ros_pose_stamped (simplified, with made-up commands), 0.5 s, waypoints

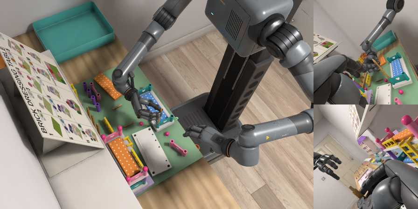R 454 93 179, -74 67 -7, 67 74 4, 4, tips 17 36 124, 24 58 124, 6 56 124, -14 43 56. L 392 309 256, 14 -31 -94, -37 87 -34, 96, tips 17 13 122, 29 -106 123, 6 -107 125, -18 -107 121. Base. Camera 860 647 1415, -29 -41 -86, -87 49 6
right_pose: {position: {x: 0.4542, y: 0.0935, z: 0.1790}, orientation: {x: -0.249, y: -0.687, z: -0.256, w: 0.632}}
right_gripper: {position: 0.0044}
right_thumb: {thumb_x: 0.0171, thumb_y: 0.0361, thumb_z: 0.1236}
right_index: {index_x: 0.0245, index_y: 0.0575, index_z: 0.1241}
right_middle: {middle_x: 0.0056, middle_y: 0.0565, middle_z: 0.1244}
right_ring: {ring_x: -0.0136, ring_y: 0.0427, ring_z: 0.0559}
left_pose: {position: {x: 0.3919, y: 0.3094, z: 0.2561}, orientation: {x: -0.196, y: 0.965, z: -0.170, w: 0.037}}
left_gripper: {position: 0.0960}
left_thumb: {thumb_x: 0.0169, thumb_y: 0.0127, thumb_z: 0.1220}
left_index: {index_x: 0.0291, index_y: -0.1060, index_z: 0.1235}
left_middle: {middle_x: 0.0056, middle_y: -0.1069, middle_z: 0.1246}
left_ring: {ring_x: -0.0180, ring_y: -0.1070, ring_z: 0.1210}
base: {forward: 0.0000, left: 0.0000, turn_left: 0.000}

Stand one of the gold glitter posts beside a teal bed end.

right_pose: {position: {x: 0.4545, y: 0.0938, z: 0.1748}, orientation: {x: -0.249, y: -0.687, z: -0.256, w: 0.632}}
right_gripper: {position: 0.0000}
right_thumb: {thumb_x: 0.0185, thumb_y: 0.0534, thumb_z: 0.1175}
right_index: {index_x: 0.0234, index_y: 0.0485, index_z: 0.1206}
right_middle: {middle_x: 0.0056, middle_y: 0.0475, middle_z: 0.1201}
right_ring: {ring_x: -0.0135, ring_y: 0.0428, ring_z: 0.0559}
left_pose: {position: {x: 0.3917, y: 0.3091, z: 0.2563}, orientation: {x: -0.196, y: 0.965, z: -0.170, w: 0.038}}
